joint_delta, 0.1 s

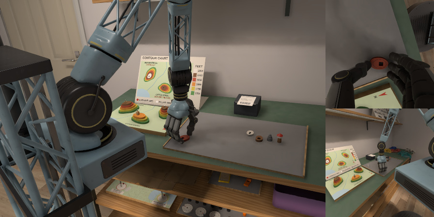R joints 9 40 22 130 -50 18 -115, 532 85 39, 0 0 -100, -99 15 0, 45, tips 0 -35 176, 30 33 178, 0 33 178, -30 33 178. Torso joints 565. Base. Camera -219 -661 661, 59 69 -42, 73 -68 -9

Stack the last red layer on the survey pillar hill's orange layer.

R500501500499500501499488t500508500i500494501m500492500r500494501 B500500500
